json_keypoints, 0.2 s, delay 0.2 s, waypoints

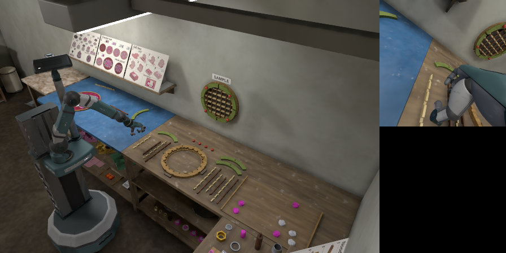R 243 514 100, 0 0 -100, 36 93 1, 30, tips 16 16 107, 16 78 108, 6 43 74. Base. Camera 1609 -543 1393, -51 63 -59, 78 62 -1
{"arm": {"points": [242.5, 513.4, 220.2, 233.8, 490.7, 100.1, 251.8, 537.1, 100.3], "thumb": [16.1, 16.2, 107.3], "index": [16.0, 78.3, 107.9], "middle": [6.4, 43.4, 74.3]}, "base": [0.0, 0.0, 0.000]}

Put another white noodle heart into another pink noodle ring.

{"arm": {"points": [241.6, 512.7, 219.7, 233.0, 490.1, 99.6, 250.9, 536.5, 99.8], "thumb": [16.1, 16.3, 107.3], "index": [15.6, 78.6, 107.9], "middle": [6.5, 43.2, 73.7]}, "base": [130.6, 0.0, 0.000]}
